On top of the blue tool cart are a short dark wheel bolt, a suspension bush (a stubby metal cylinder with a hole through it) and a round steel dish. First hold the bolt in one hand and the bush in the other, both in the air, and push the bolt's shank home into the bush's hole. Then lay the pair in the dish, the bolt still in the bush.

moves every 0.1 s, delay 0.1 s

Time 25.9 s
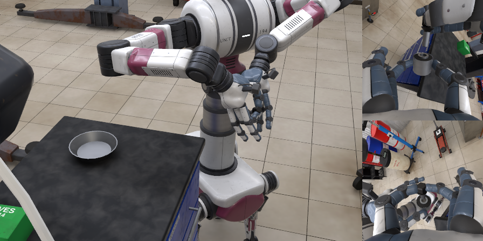C532 R556657511569570518464555425011t500483628i523578645m500512630r477578644e454633548 L548667525465554424416445499034t500527644i523422645m500475646r477422645e628605612

R500501501500499501500
R500503502500498502500
R500503503499498502500
R500503504499498501500
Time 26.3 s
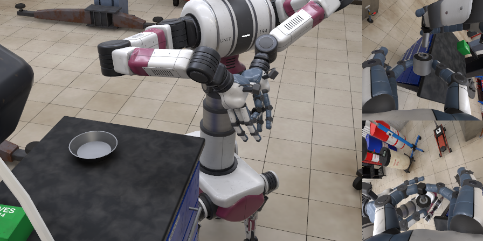C532 R556657511568571519465555424011t500483628i523578645m500512630r477578644e455633548 L548667525465554424416445499034t500527644i523422645m500475646r477422645e628605612

R499503504
R498503503
R498502501
hold
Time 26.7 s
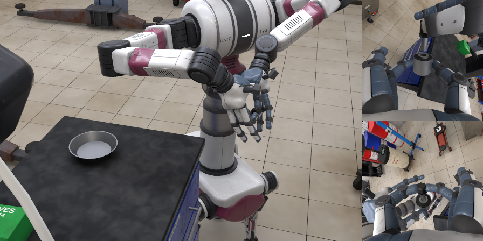C532 R555659513567571520465554423011t500483628i523578645m500512630r477578644e454633548 L548667525465554424416445499034t500527644i523422645m500475646r477422645e628605612

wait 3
R500500501
R499501502
R499501502
hold
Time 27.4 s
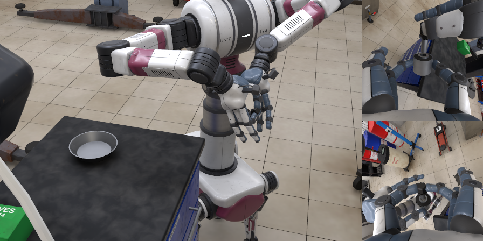C532 R555659513567571520465554423011t500483628i523578645m500512630r477578644e453633548 L548667525465554424416445499034t500527644i523422645m500475646r477422645e628605612

hold
R499500500
hold
R499500501
hold
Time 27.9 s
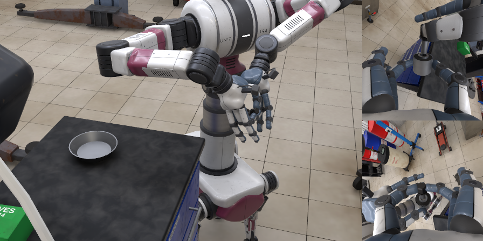C532 R555659513567571520465554423011t500483628i523578645m500512630r477578644e453633548 L548667525465554424416445499034t500527644i523422645m500475646r477422645e628605612

R500500500
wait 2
R500501501
R499502502
R498502503
